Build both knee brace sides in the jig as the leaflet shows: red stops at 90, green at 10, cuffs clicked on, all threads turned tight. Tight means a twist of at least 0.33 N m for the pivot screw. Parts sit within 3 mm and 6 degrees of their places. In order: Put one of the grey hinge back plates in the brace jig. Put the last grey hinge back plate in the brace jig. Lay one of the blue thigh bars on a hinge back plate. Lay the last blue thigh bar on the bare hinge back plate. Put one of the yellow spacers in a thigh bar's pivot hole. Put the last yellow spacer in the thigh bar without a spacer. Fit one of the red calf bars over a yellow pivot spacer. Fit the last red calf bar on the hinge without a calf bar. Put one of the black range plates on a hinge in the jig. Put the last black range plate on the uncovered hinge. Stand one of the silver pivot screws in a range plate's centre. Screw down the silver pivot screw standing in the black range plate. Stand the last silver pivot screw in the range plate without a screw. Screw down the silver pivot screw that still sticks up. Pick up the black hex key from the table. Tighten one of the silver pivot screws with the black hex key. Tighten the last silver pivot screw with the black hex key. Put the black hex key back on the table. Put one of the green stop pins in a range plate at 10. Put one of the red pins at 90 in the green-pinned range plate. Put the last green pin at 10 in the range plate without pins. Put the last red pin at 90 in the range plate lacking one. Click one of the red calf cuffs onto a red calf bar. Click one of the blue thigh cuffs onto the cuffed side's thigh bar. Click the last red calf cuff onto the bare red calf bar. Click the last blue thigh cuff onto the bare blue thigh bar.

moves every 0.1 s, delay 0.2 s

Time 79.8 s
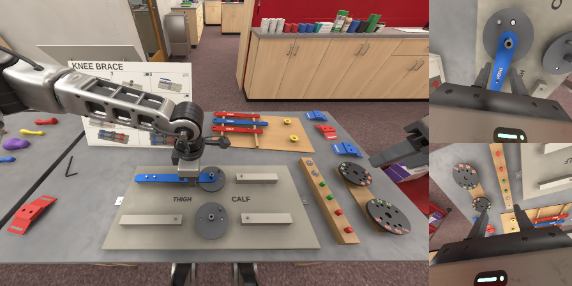C547 R586558290500598521400498507037e630527229 L484595303495600501500501400041e418518299 E500547

R471516545498524505500 L474470493499500499500
R469516547498525505500e485490559 L458481488
R469517547499526505500e480490555 L446492485500500499500
R469517547499526504500 L441496483500500499500
R469517548499525504500 L440495482
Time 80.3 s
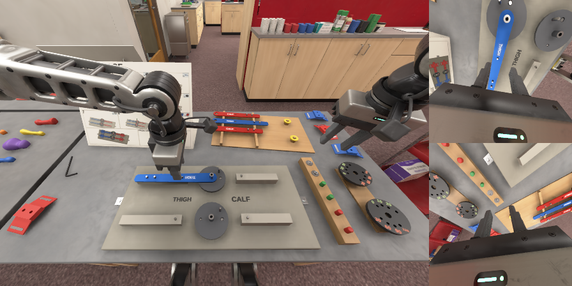C547 R571566313500598518413491548037e624522259 L470582299496600500500500400041e399513287 E500547

R469517548499525504500 L440491483499500499500e450509435
R470517547499526504500 L440488483
R470517547499526504500 L441486483
R470516548500526504500 L442486484499500500500
R469513549500526504500 L447486485499500499500
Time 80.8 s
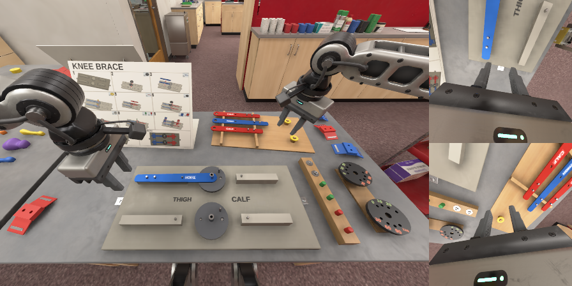C547 R554576339501599514446489583037e606523285 L438577290499600500500500400041e374521251 E500547

R469510548499526503500 L454488487
R471506546499525503500 L467492492
R473504545500524503500 L480496495
R478508536500520502500 L490498498
R483515526500514501500 L496499500
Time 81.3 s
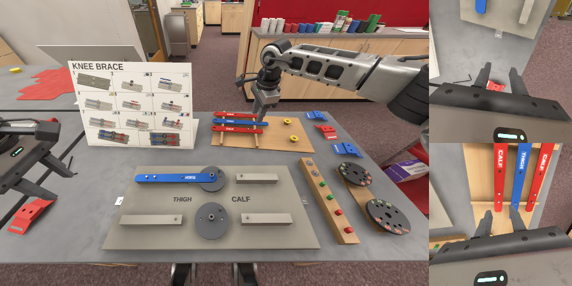C547 R538582364501599511491489599037e577526301 L415571283501600500500500400041e370531227 E500547

R491516516501508501500
R496513508501504501500
R499507504
hold
hold
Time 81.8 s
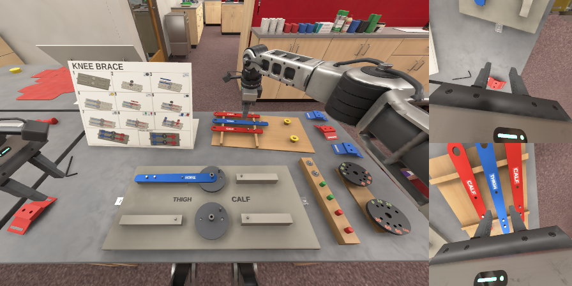C547 R531589374501599510511490599037e563530304 L413570283500600500500500400041e370531227 E500547

R501499500500500500500
hold
R500500500
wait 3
R500505500500500500505
R500512500
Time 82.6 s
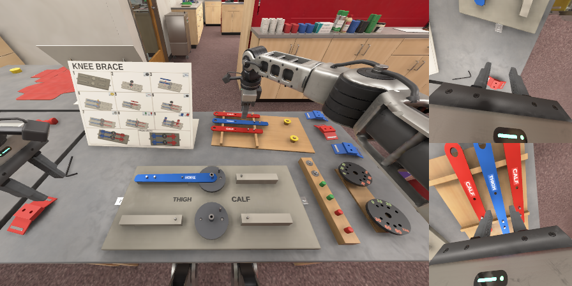C547 R532589374501599510511490599037e563530304 L413570283500600500500500400041e370531227 E500547

R499521500
R499526499
R500523499
R500515500
R500507500
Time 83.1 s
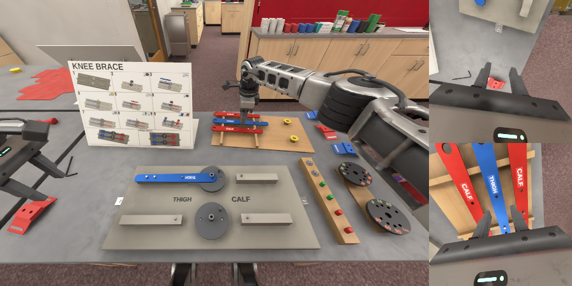C547 R531598374501599510511490599042e562536304 L413570283500600500500500400041e370531227 E500547

R500502500
R501500500500500499500
R500500500500500499460
R500500500500500500460
R500500500500500500460
